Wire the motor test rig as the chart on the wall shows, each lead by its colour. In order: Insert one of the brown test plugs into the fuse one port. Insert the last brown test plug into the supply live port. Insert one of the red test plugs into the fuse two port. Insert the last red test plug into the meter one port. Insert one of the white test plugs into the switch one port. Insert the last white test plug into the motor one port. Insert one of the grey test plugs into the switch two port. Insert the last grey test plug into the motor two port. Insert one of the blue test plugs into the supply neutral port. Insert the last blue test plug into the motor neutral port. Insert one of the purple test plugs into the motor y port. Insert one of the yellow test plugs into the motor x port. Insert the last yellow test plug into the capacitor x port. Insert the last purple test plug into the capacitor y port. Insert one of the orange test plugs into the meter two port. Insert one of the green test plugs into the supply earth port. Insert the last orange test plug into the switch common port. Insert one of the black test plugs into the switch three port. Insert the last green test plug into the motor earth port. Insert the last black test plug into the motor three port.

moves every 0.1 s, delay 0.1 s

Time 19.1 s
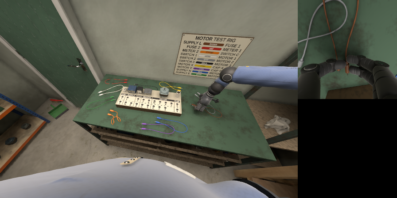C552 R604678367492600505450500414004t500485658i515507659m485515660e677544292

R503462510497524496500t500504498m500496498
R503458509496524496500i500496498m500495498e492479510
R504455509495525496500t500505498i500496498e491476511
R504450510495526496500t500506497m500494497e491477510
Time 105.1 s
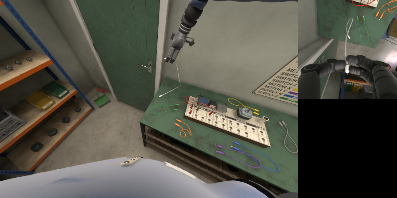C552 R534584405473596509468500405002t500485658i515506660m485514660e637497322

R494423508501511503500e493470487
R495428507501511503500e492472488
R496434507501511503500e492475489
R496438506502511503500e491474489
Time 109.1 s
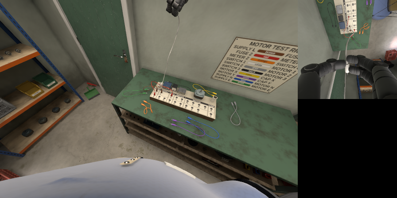C552 R531533411470593522441500419003t500485659i515506661m485514661e628470309

B495489500
hold
hold
hold
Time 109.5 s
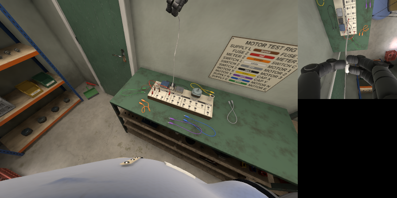C552 R531534411470593522441500419003t500485659i515506661m485514661e628470309

hold
hold
hold
hold
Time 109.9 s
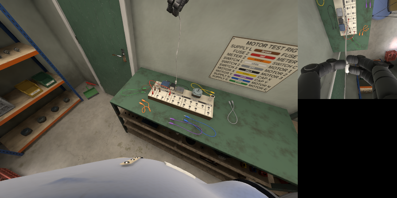C552 R532533410470593522441500419003t500485659i515506661m485514661e629470308

hold
hold
R498499499
hold
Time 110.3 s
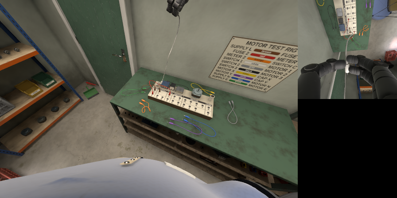C552 R532534410470593522441500419003t500485659i515506661m485514661e629470309

hold
R500498496500508500500
R500498493500517500500
R499499487499521498500m500496498e495485490
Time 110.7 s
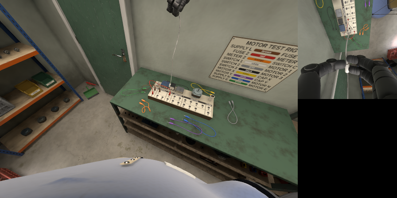C552 R532533409473593525431500427003t500485659i515506661m485514661e630471307

R499499482496524496500t500504498i500496498e485474486
R497500475493527495500t500505498i500495497e474466485
R497506470490529494500t500505497m500495497e465459482
R499515466487531494500t500506497i500495497e462463485
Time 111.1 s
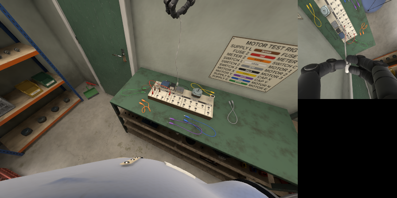C552 R533535399489596524408500460002t500485659i515506661m485514661e619455300

R501526463484533495500t500507497i500494497m500494497e468476493
R504536464483535498500e481494505
R506542464482537500500e495508514
R508547464480538502500m500493497e514524521
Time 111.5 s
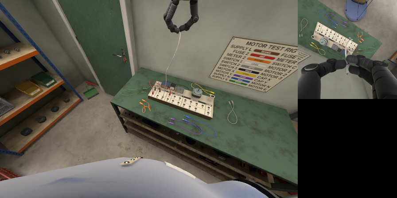C552 R535550383500600502401499514002t500486659i515506661m485514661e612450300

R508545466480538505500i500494496e534540523
R510544469481538508500e552553519
R511541473483536510500e564562511
R511539479485533512500e568568503
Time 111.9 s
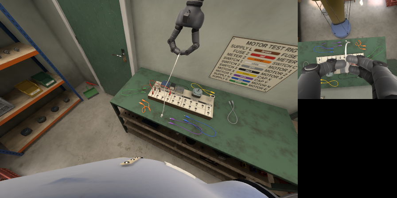C552 R539570369483596480424501565002t500486659i515506661m485514661e632470306

R511539485487532514500e571573493
R511537490489530514500
R512537497492529514500
R512537502494528515500
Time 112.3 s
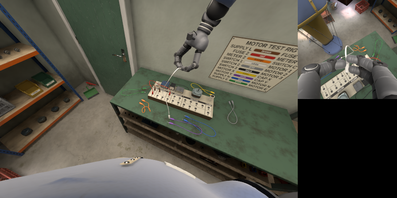C552 R544587365455587479462502592002t500486659i515506661m485514661e659501301

R513539505495529516500e555573461
R514540510497529517500e549570455
R514542515499530517500e543569452
R513543517501529517500e535565452
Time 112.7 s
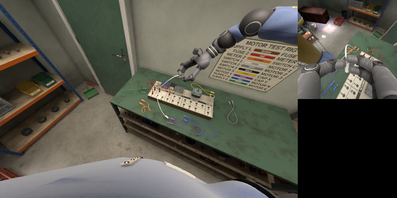C552 R549605370431572499504504600002t500486659i515506661m485514661e679530284

R511542518503528517500e528561453
R510541518504528516500e521554456
R510539517505526514500e516546462
R508538516506525513500e511543469
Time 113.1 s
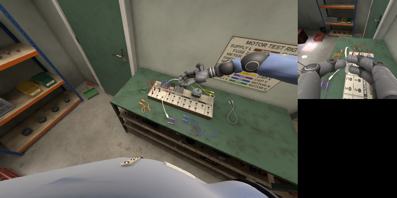C552 R553623379422555531541506591002t500486659i515506661m485514661e688552268

R508539517507524512500
R507539515507523511500
R505537514508522510500
R504537513509521508500e496541496
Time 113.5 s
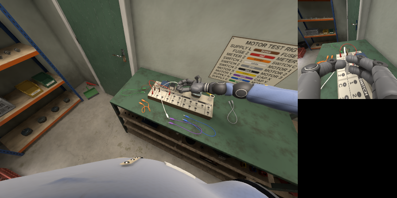C552 R555639387430538560567508573002t500486659i515505661m485514661e689569263

R503535511509520507500e493542501
R501533510509520507500e489546506
R501532510509520507500e485551509
R501530509509518505500e482552510
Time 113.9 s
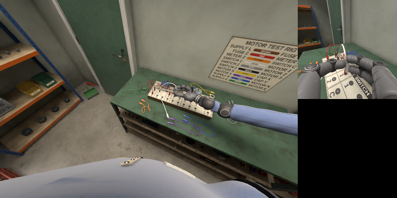C552 R556654392447523582585509553002t500486659i515505661m485514661e684588266

R501527506507514503500e483544509
R501521503504508502500
R502514502
R501506500t500506497i500495497m500494497
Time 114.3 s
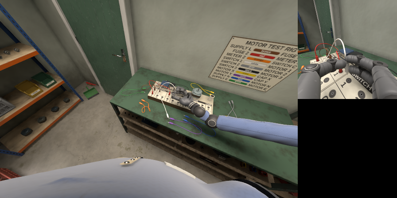C552 R557663394456516589590509543002t500485659i515505660m485514661e679600269

R500501499t500504498i500497498m500496498
R499500499500501499500
R499499500
hold
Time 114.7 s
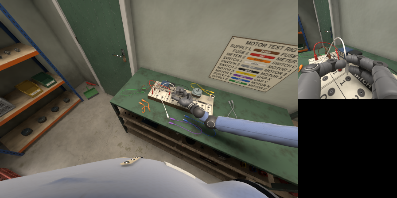C552 R557664395457516589590508542002t500485659i515506661m485514661e679601269

hold
hold
R500499500
R501500500
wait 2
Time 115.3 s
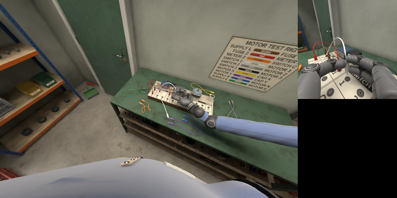C552 R558664395457516589590508542002t500485659i515506661m485514661e679601269

hold
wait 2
R499503496504500500500
R500508493506500499500
R500507496505500499500
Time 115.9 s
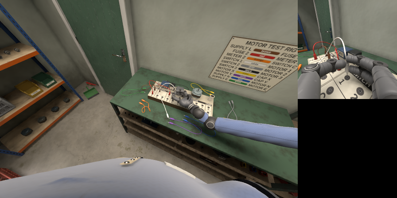C552 R558666394457512590591506542002t500485659i515506660m485514661e678604268

R498504500
R496503503
R497503503
R498503501
